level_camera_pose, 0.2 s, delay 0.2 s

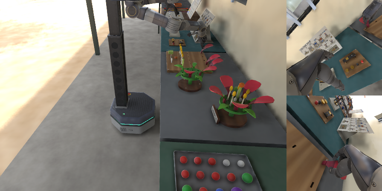R 516 593 1564, 35 93 -4, 10 0 99, 15, tips 15 26 125, 15 68 125, 6 43 74, -10 40 66, -21 39 60. L 267 408 1948, -1 100 0, -100 -1 8, 96, tips 15 12 123, 21 -106 124, 4 -106 125, -13 -107 122, -28 -104 102. Base. Camera 1519, -1 58 81, 100 2 0
R629648641535593496510500599015t500500500i500500500m500500500r500500500l500500500 L567602737499600500400499508096t500500500i500500500m500500500r500500500l500500500 B500500500

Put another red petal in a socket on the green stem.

R630659642536593497508500600015i500499500
